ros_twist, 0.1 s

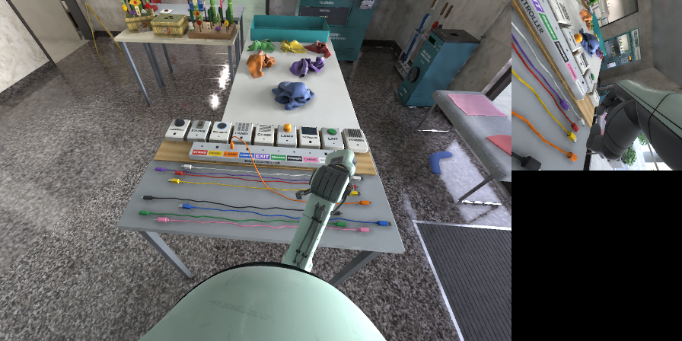R 568 -237 112, 17 -57 -80, 98 2 19, 9, tips 22 36 129, 23 77 130, 8 53 89, -14 48 80. Base. Camera 106 8 678, 63 7 -77, 11 -99 0

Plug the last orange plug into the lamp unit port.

twist: {linear: {x: -0.063, y: -0.209, z: -0.091}, angular: {x: 0.06, y: 0.02, z: 0.10}}
gripper: {position: 0.009}
thumb: {thumb_x: 0.000, thumb_y: 0.000, thumb_z: 0.000}
index: {index_x: 0.000, index_y: 0.000, index_z: 0.000}
middle: {middle_x: 0.000, middle_y: 0.000, middle_z: 0.000}
ring: {ring_x: 0.000, ring_y: 0.000, ring_z: 0.000}
cmd_vel: {linear: {x: 0.000, y: 0.000}, angular: {z: 0.00}}
